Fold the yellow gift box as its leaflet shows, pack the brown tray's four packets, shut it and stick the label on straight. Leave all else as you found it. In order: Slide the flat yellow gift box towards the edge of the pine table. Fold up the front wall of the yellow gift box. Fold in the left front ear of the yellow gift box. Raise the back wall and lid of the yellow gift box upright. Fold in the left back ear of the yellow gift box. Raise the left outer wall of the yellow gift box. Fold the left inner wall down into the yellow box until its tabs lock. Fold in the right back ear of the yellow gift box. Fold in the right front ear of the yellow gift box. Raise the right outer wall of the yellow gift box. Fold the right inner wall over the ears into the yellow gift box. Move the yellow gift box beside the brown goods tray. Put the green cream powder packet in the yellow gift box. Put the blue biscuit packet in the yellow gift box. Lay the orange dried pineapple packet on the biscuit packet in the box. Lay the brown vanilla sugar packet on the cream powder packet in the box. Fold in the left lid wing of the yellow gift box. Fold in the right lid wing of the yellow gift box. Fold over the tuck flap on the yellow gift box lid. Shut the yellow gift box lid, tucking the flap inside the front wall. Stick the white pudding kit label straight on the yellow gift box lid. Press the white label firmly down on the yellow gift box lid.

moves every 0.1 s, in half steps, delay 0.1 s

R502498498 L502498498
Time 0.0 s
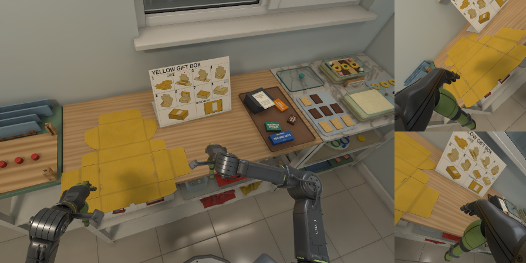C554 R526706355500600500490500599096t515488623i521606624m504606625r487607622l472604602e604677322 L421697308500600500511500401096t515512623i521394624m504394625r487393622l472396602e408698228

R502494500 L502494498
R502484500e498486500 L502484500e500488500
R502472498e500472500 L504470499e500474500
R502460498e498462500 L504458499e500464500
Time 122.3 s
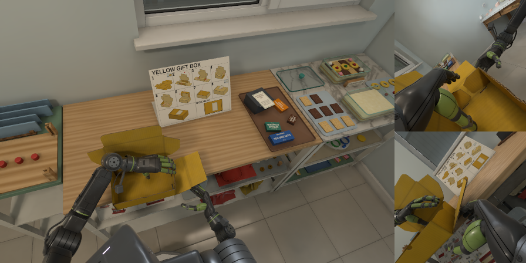C554 R505742333403500524524497597073t515503624i521590625m505591625r487591621l472593608e560720229 L474726351535593514408537490096t517515622i521395624m504394625r488393622l472396602e405705279

L428506491498492534500
L428506491498494534500
Ri500501501 L430508491498494534500
L438520492498494529500
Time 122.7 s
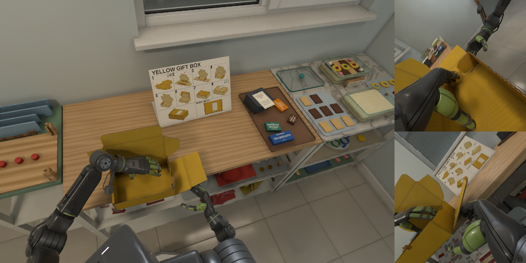C554 R505742333403500524524497597073t515503624i521590625m505591625r487591621l472593608e560720229 L457728349509599514402512484096t515512623i521395624m504394625r488393622l472396602e395701278

L457544494498496514500
Ri500499500 L475556493
L489546495
L498532498
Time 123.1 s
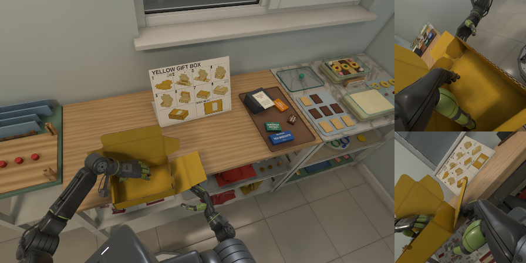C554 R505742333403500524524497597073t515503624i521591626m505591625r487591621l472593608e560720229 L446736348496599513402498481096t515512623i521395624m504394625r488393622l472396602e391701275

L502528500
Ri501500499 L502522500
L500520498
hold
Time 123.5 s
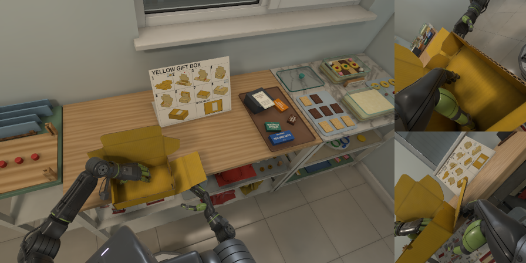C554 R505741332403500524524497597073t515503624i521591625m505591625r487591621l472593608e560720229 L446741348498599514402500481096t515512623i521395624m505395625r488393622l472396602e392703274

Lm499498501
Li500499500
R498496502
R492490503500496500500i500500501 Lm499497501
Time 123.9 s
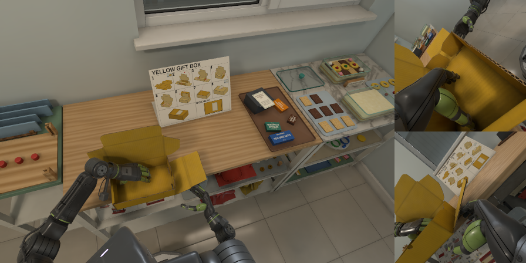C554 R505741332403500524524497597073t515503624i521591625m505591625r487591621l472593608e560720230 L446741348499599515402501482096t515512623i521394624m504395625r488393622l472396602e392703273

R486482504500494498500
R484480504 Lm500497502
R485480508505492495500i500499500 Lt501500500
R484482514514480486500 Lm499496501
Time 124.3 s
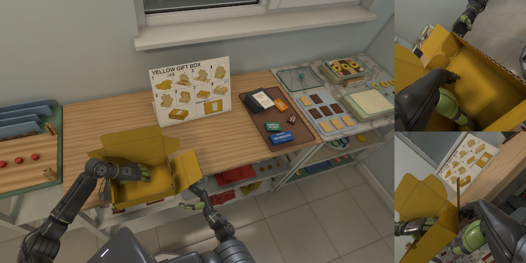C554 R502738333402501521521496598073t515503624i521591626m505591625r487591621l472593608e563719231 L446741348499599515402502482096t515512623i521395624m504395625r488393622l472396602e392703273

R483484524523470479500
R486488530531466478500 Lm500495500
R487490536536464481500
R487494542539462487500
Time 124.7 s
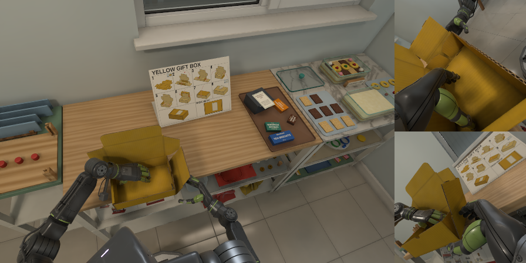C554 R499735337401513500497476597073t515503624i520590625m505591625r487591621l472593608e570720243 L446741348499599515402502482096t515513623i521395624m504395625r488393622l472396602e392703273

R486498548543458490500i501501500 Lm499494500
R487496552545458492500
R484488544539464493500i502504500e486496611 Lt500499500
R477472521524478495500 Lm499493500
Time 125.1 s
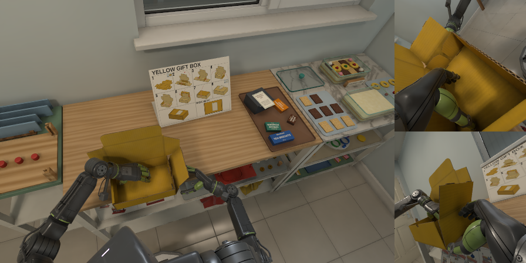C554 R498735346406524477467448579071t515503624i520586626m505591625r487591621l472593608e568723267 L446741348499599515402502482096t515513623i521395624m504395625r488393622l472396602e392703273

R474460501512492496500i502507500
R468452490508496497500i502509499
R468450488514494496500i504513499 Lt500498501m500497501
R470456488528488494500i504516499 Lt500499500i500498499
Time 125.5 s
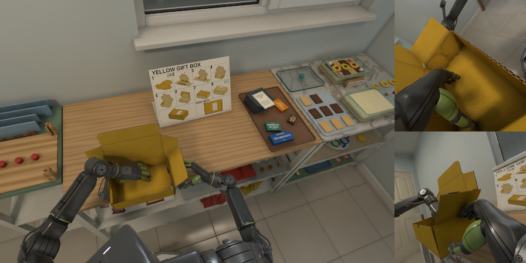C554 R494729348408530473460443572068t515503624i517580625m505591625r487591621l472593608e569721275 L447740348500599515402503482096t515512623i521395625m504392624r488393622l472396602e392703273

R472464486541480491500i505520499 Lt500500501m500499502
R471472482553474485500i506522499 Lt500501500i500497499m501502502
R469478478556472481500i507524499 Lm501503503
R465484476555470477500i508525498m501504501 Li500496499m501505503
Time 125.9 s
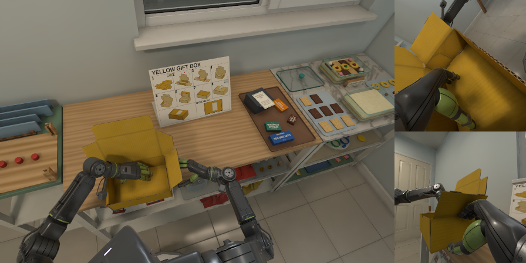C554 R492725346416548474446430546066t515503624i518582626m503586625r487591621l472593608e569719280 L447738348503599516402506482096t515512623i521395624m504388624r488393622l472396602e391703273

R463490477553468471500i508525496m502507501e512476545 Lm500505503
R463494481546470464500i509525495m502511501 L497540494492498517500m499504503
R470500484541470458500i507523495m502513501
R476508483539470457500i505521495m502514500 Li500499500
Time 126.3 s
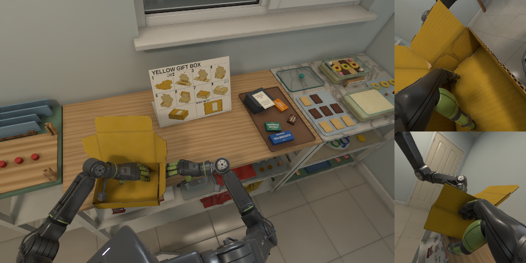C554 R487727342437575479423437508074t515503624i525596625m504588626r487591621l472593608e572714288 L446741348501599515402504482096t514513623i521394624m504397626r488393622l473396602e391703272

R486522484534468455500i503508497m500501499 Lt501498501i500501500m500495501
R492532485531462458500i499500500m499497500 Li500501500m500495500l498499499
R494542483523464461500i497493502m501495501 Lm500493500
R496542482511476472500i494486503m503491503 Ll497498499
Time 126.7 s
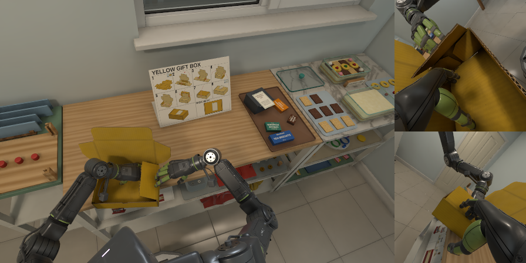C554 R486728342464593491411463475086t515503624i527608622m500599623r487592621l472593608e572707300 L446741348499599515402502482096t515512623i521395624m504398626r488393622l473397603e392703273

Ri495486503m505489504 Lm500491499
Ri496488502m507487504r502499502 Lm500490499
Ri497487502m508486504 Lm501490499l497498499
Ri497486502m509485504r503500501 Lt500501500m501490499l497498499
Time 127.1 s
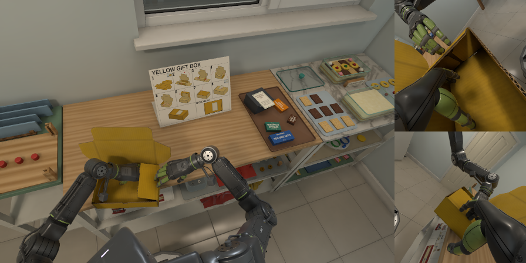C554 R486727342466594494411466470081t515503624i522599624m497597623r486591621l472593608e572706303 L446741348499599515402502482096t515512623i521395624m503396625r488393622l473396602e392703273

R498544484i498486502m510484504 L500516500t500497501i500504501m501499500r500504500l498502501
R498540486494494483500i498486501m510483503 L497498496495502507500t500488501i500517501m501511500r500512500l499509505
R496534488492494485500i498486501m510482503 L491474491495506507500t501487501m501513500
R497528490492494485500m510481503r500501499 L472464486493518505500t501487501i500515501m501513501r500511500
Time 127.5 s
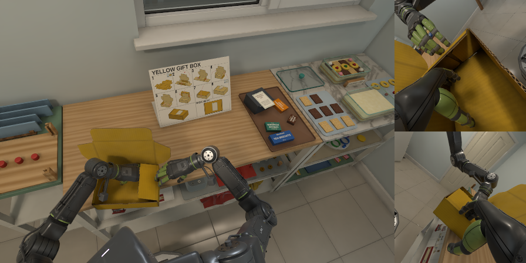C554 R486727342465593492411464471074t515503624i520587626m500597625r488590622l472593608e572706303 L446740347497599514401500483087t514504625i521404625m504400625r488402622l472400605e391703273

R497522490492496487500i501504500m508479502 L454466484492532501500t500490499i500513500m500513500r500511500l500510504
R497522492i501507500m506478501 L443470481492538501500t500489500i500513500m500512500r500511500l499511503
Ri501507500m503479500 L441472478490538501500t500488500i500512500m500512500r500511500l499511502
Rm502480499 L452464476490524499500t500488500i500512500m500512500r500512500l499512500
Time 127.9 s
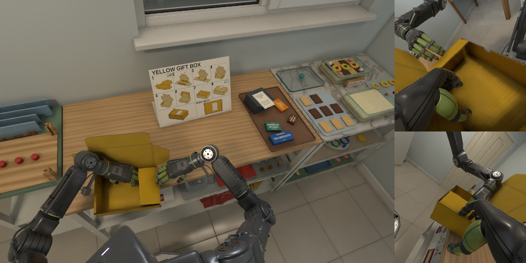C554 R486726342465593489411464471073t515503624i521588626m509593627r488590621l472593608e571706303 L437734342499600510400498507056t515490624i521422625m504416625r488415622l473413609e387698275

Rm500480499r499501501 L468454474492506499500t500490500i500505500m500512500r500512500l500511500
Rm499482499 L476448471492496499500t500491500i500505500m500511500r500507500l500511500
Rm498482499 L478448471492492499500t500498500i500502500m500505500r500506500l500504500
L472456471492490501500t500497500m500503500l500504500
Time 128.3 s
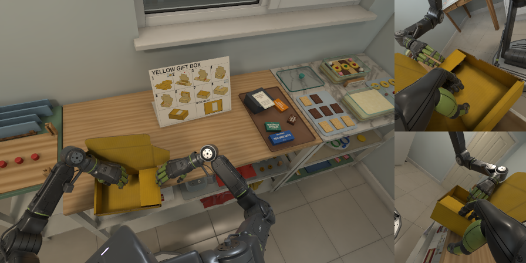C554 R486726341466593489411464471073t515503624i521589626m510591626r488591621l472593608e571706304 L430724336500600504401500511032t515478625i521431625m504430625r488428622l473427609e382693274

Rm498482498 L464466472494492501500t500497499i500502499
Rm497482498r500501500 L456480473t501481495i500510497m500505498e466488474
L448492474t500497500i500501500m500501500
R502522498m497484499 L442498475t501490497i500504499m500503499
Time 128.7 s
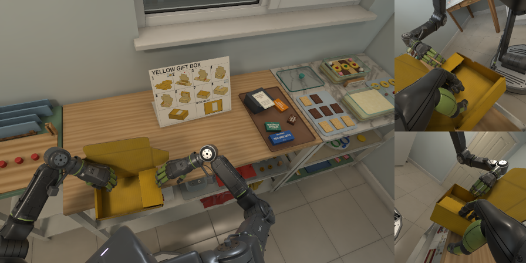C554 R486727341467594488411465470072t515503624i521590626m508589625r487592622l472593608e570706304 L421718330500600501400500507016t515467622i521438624m504434624r488431622l473430609e376691270

Rm497486500r500499500 L443500477t499508502i500495502m500498501
L462500485
Rm498487501
Rm498488501 L500500500498500500500t500503501i500498500
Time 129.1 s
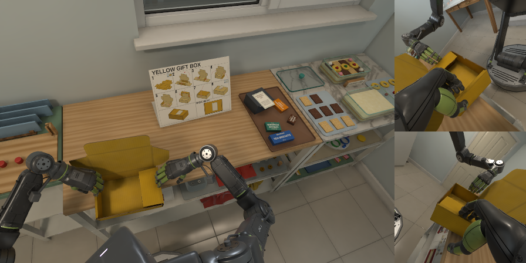C554 R485726341467594488411465470072t515503624i521590626m506588624r487591622l472593608e570706304 L411718326500600501400500507024t515473624i521433626m504433625r488431622l473430609e370690263

Rm497488501
hold
Rm499487500 L502502502
L500520500
